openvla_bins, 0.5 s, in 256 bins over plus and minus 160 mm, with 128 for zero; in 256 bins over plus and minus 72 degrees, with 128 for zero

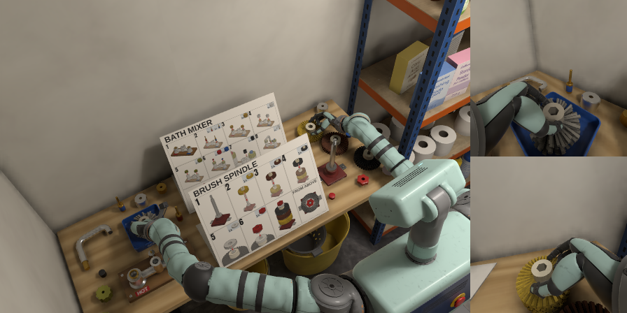R 298 -115 1728, -74 44 52, -3 -78 62, 35, tips 13 7 104, 12 71 105, 5 37 62. L -306 222 1504, 0 -4 100, 99 -14 -1, 19, tips 12 -17 104, 12 -60 105, 5 -38 53. Base. Camera 1347, -9 -62 -78

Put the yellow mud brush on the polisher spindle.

128 128 128 128 128 128 108 128 128 128 128 128 128 128 128 128 129 136 139 128 128 128 14 128 128 128 128 128 128 128 128 128 128 128 128
